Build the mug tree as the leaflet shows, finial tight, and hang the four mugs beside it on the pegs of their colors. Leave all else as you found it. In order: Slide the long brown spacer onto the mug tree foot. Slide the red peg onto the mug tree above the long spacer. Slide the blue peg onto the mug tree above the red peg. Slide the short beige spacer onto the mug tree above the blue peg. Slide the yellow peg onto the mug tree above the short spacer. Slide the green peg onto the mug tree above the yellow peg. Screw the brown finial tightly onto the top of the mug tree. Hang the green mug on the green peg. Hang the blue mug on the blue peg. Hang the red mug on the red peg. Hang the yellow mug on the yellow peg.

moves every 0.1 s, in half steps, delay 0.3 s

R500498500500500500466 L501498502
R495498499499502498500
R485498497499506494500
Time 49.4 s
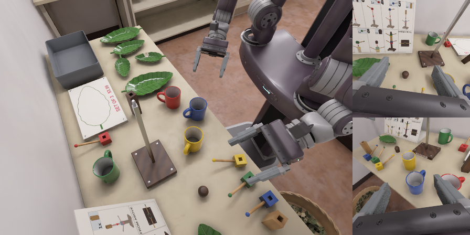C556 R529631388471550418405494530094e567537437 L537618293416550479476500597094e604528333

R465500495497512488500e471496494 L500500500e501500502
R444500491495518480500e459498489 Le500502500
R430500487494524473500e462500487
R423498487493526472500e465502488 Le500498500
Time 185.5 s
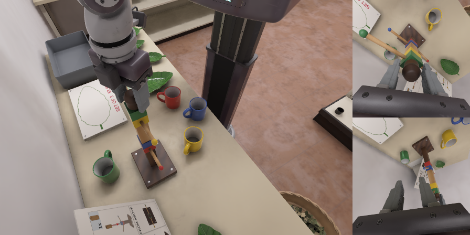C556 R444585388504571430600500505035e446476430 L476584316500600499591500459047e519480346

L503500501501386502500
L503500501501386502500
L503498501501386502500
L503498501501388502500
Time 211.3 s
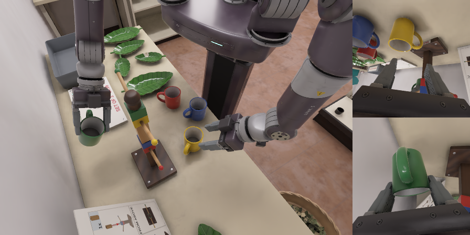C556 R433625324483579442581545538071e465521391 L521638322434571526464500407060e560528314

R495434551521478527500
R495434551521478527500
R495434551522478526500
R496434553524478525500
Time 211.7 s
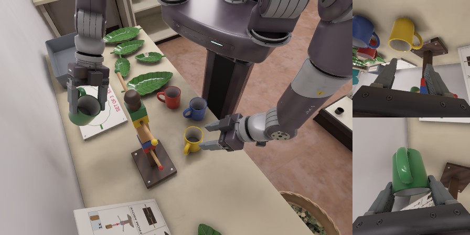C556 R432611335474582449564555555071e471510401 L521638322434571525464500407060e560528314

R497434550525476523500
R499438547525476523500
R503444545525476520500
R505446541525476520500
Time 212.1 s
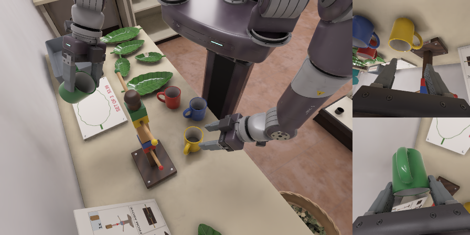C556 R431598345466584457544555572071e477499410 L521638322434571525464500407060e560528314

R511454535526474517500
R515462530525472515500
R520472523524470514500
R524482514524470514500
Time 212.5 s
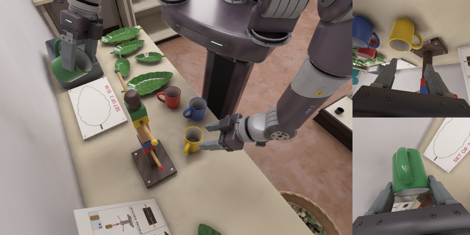C556 R432586354460585466523545586071e482489416 L521638322435571525464500407060e560528314

R531492505523468512500
R537500499522468510500
R539506496519468510500
R542510492518466508500
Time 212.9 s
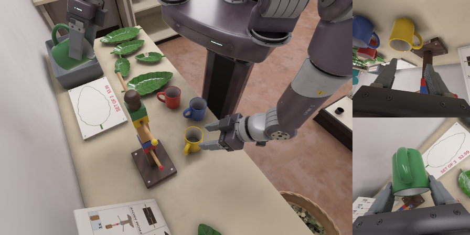C556 R436581359457586473500529596071e486486420 L521638322435571525464500407060e560528314

R543512491518466508500
R542512492518466508500
R542512492518466508500
R542512492518466508500
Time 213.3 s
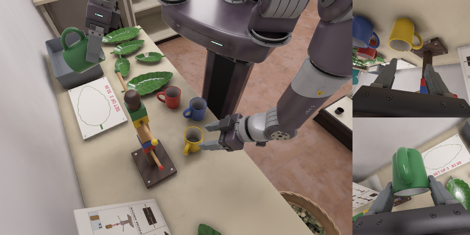C556 R445582357457588477473512595071e489486418 L521638322435571525464500407060e560528314

R542512492520466507500
R542512492519468505500
R540510493517468506500
R535508493515470505500
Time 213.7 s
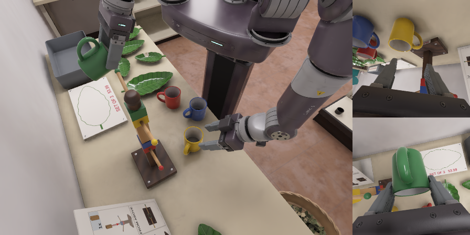C556 R453585355457588479452498588071e491486415 L521638322435571525464500407060e560528314

R528506496512476505500
R518504499506484503500
hold
R502498503
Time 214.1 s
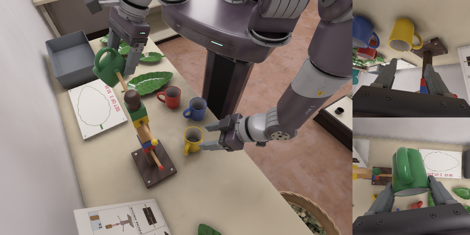C556 R461588352458589481434484573071e494488412 L521638322435571525464500407060e560528314

R499496503500500500500
hold
hold
R503500498499502503500
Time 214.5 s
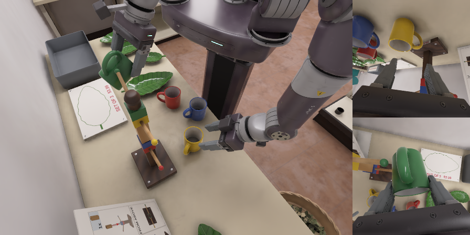C556 R463589352458589481429481568071e495488411 L521638322434571525464500407060e560528314

R507502489
R511506480499502503500
R513508471499502503500
R516512468
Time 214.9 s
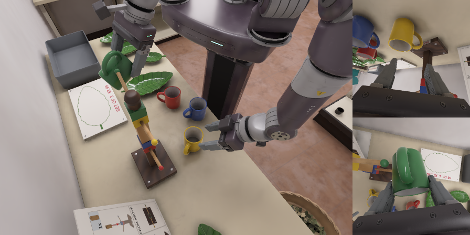C556 R464589351458589482429480568071e495488410 L521638322434571525464500407060e560528314

R518514467
R516516472
R515516475
R512514477
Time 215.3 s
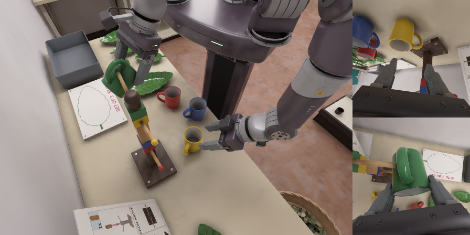C556 R466591345456588483431479569071e496492404 L521638322435571525464500407060e560528314

R508514482
R506510487
R505506493
hold
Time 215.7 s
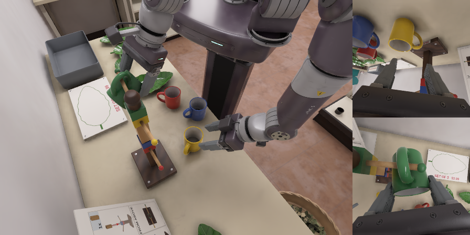C556 R469595339456588483431479569071e498495398 L521638322435571525464500407060e560528314

hold
hold
R499498503500500500523
R499498503
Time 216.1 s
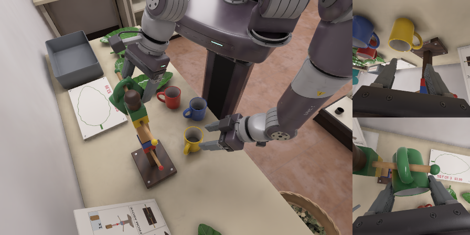C556 R470597336457588483431479569071e498497396 L521638322434571525464500407060e560528314

hold
hold
hold
hold
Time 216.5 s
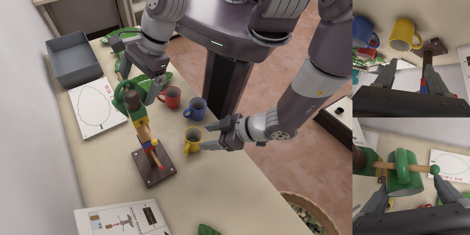C556 R470597336457588483431479569094e498497396 L521638322434571525464500407060e560528314

R503490505
R509478508
R517462513
R519452521
R509454539
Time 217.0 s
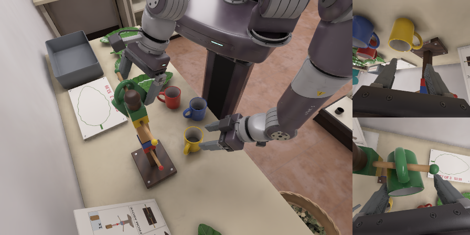C556 R471596336457588483431479569094e498497396 L521638322435571525464500407060e560528314

R494466561
R477482580
R469494590
R470498575
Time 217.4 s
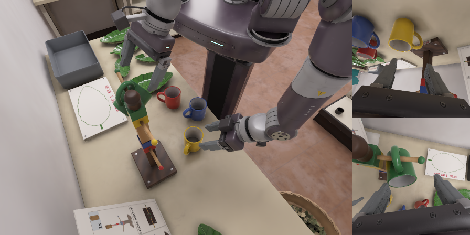C556 R473587342456588482430480569094e500492403 L521638322434571525464500407060e560528314

R481500550
R492500526
hold
hold
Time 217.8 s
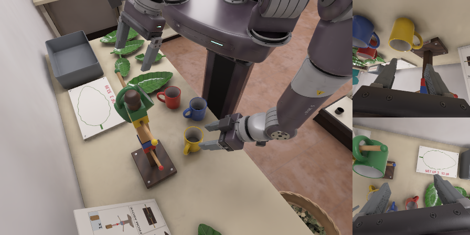C556 R468586358457588482430480569094e498486416 L521638322434571525464500407060e560528314

R499498503
B499500500
B492503500
B480507500
